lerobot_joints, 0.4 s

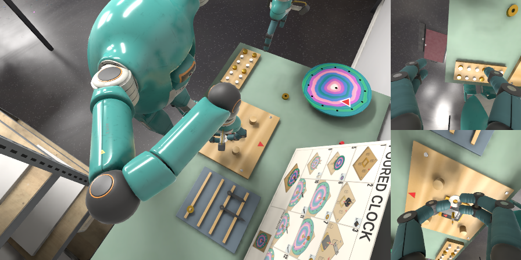R joints 122 79 -82 132 -75 82 56, 383 -176 923, 1 1 -100, -93 -38 -1, 14, tips 0 -18 130, 12 14 131, -12 12 130. L joints 110 90 -61 129 -69 96 -23, 383 244 973, -1 0 -100, -1 -100 0, 110, tips 0 64 146, 12 -63 147, -12 -63 146. Torso joints 389. Base. Camera 489 -436 1594, -27 33 -90, 88 46 -10
{"right_j1.pos": 122.0, "right_j2.pos": 79.2, "right_j3.pos": -82.1, "right_j4.pos": 131.9, "right_j5.pos": -75.1, "right_j6.pos": 82.3, "right_j7.pos": 56.2, "right_grip.pos": 11, "right_thumb_x.pos": 0.0, "right_thumb_y.pos": -17.7, "right_thumb_z.pos": 129.5, "right_index_x.pos": 11.5, "right_index_y.pos": 14.2, "right_index_z.pos": 130.7, "right_middle_x.pos": -11.5, "right_middle_y.pos": 12.4, "right_middle_z.pos": 130.3, "left_j1.pos": 109.6, "left_j2.pos": 89.9, "left_j3.pos": -60.7, "left_j4.pos": 129.0, "left_j5.pos": -68.8, "left_j6.pos": 95.6, "left_j7.pos": -23.4, "left_grip.pos": 87, "left_thumb_x.pos": 0.0, "left_thumb_y.pos": 64.2, "left_thumb_z.pos": 145.6, "left_index_x.pos": 11.5, "left_index_y.pos": -62.6, "left_index_z.pos": 146.9, "left_middle_x.pos": -11.5, "left_middle_y.pos": -63.0, "left_middle_z.pos": 146.5, "t1.pos": 389.0, "forward.pos": 0.0, "left.pos": 0.0, "turn_left.pos": 0.0}

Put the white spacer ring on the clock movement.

{"right_j1.pos": 122.6, "right_j2.pos": 72.2, "right_j3.pos": -78.8, "right_j4.pos": 131.0, "right_j5.pos": -73.8, "right_j6.pos": 84.2, "right_j7.pos": 27.4, "right_grip.pos": 0, "right_thumb_x.pos": 0.0, "right_thumb_y.pos": -14.9, "right_thumb_z.pos": 127.5, "right_index_x.pos": 11.5, "right_index_y.pos": 10.2, "right_index_z.pos": 128.7, "right_middle_x.pos": -11.5, "right_middle_y.pos": 11.1, "right_middle_z.pos": 129.5, "left_j1.pos": 109.4, "left_j2.pos": 89.9, "left_j3.pos": -60.8, "left_j4.pos": 129.1, "left_j5.pos": -68.9, "left_j6.pos": 95.4, "left_j7.pos": -23.4, "left_grip.pos": 87, "left_thumb_x.pos": 0.0, "left_thumb_y.pos": 64.4, "left_thumb_z.pos": 145.5, "left_index_x.pos": 11.5, "left_index_y.pos": -63.0, "left_index_z.pos": 146.8, "left_middle_x.pos": -11.5, "left_middle_y.pos": -63.1, "left_middle_z.pos": 147.0, "t1.pos": 389.8, "forward.pos": -0.1, "left.pos": 0.2, "turn_left.pos": 0.0}
